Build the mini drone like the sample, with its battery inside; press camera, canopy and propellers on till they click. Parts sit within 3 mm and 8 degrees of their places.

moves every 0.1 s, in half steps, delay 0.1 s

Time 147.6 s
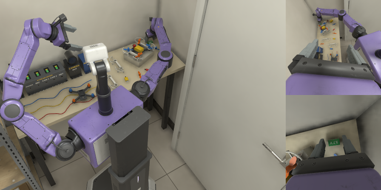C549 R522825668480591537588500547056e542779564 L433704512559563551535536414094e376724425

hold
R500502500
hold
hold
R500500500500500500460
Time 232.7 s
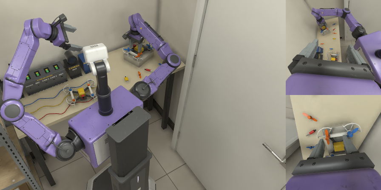C549 R501799616499600499424500565060e551778558 L433704512559563551535537414094e376724425

R607494610502546496500
R606496612501546499500
R605498610501546499500e441474536
R595504600501542499500
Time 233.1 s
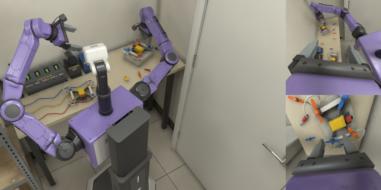C549 R518798633499600499442500582060e545775562 L433704512559563551535537414094e376724425

R584512588502538496500
R572526575502532496500
R557556559502526496500
R542584543503518497500
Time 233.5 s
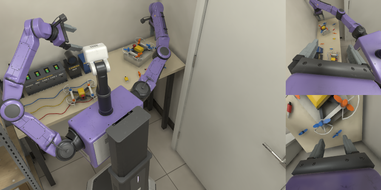C549 R532800647499600499460500592060e531770568 L433704512559563551535537414094e376724425

R524598526
R514590515501506499500
R505568506
R501544501
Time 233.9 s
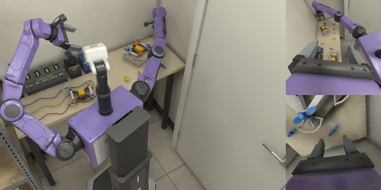C549 R536814651500600499466501594060e530775569 L433704512559563551535536414094e376724425

R499524499
hold
hold
hold
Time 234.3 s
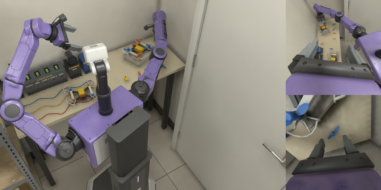C549 R536819651500600500467500594060e532777569 L433704512559563551535536414094e376724425

hold
hold
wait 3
R494512500500500500470
R490524498
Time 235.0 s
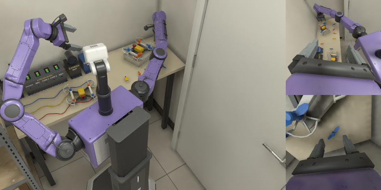C549 R536819651500600500467500594048e532777569 L433704512559563551535536414094e376724425

R489538497
R489546497
R494544497
R496536498
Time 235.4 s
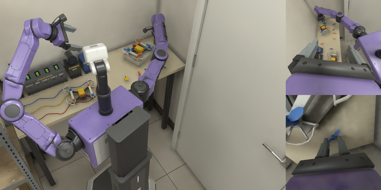C549 R534826651500600500467500594030e535780568 L433704512559563551535536414094e376724425

hold
hold
hold
R499500499
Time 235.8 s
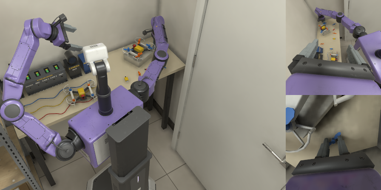C549 R534828651500600500467500594030e535781568 L433704512559563551535536414094e376724425

hold
hold
R500500500
R500500500500500500470
hold
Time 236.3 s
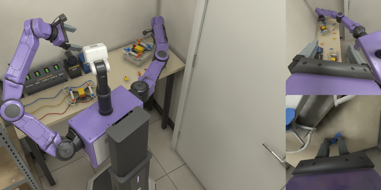C549 R534828651500600500467500594018e535781567 L433704512559563551535536414094e376724425

hold
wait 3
R500484500
R500466500
R500438500
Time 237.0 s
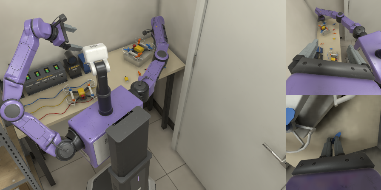C549 R534828651500600500467500594013e535780568 L433704512559563551535536414094e376724425

R500416500
R500390497
R497372497
R492360488
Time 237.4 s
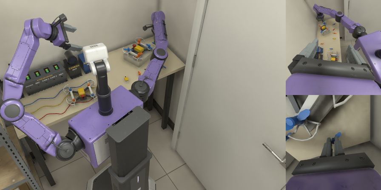C549 R534814651500600500467500594013e531774569 L433704512559563551535536414094e376724425

R482362478501504499500
R470392462501506499500
R460430447500510500500
R452464436499512501500
